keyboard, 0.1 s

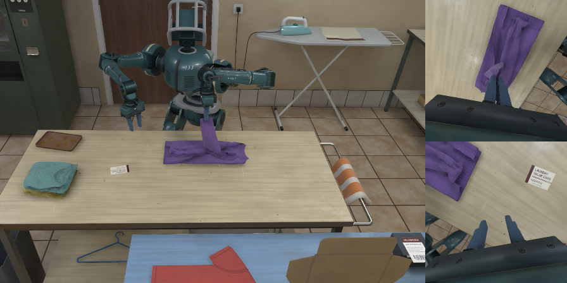R -342 1054 1539, 7 100 -6, -67 0 -74, 40. L 1 972 1510, 1 99 -12, -16 12 98, 4. Base. Camera 2050, 2 59 81, 100 -3 0

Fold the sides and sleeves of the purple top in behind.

L> a3 f1 w14 k1 x1
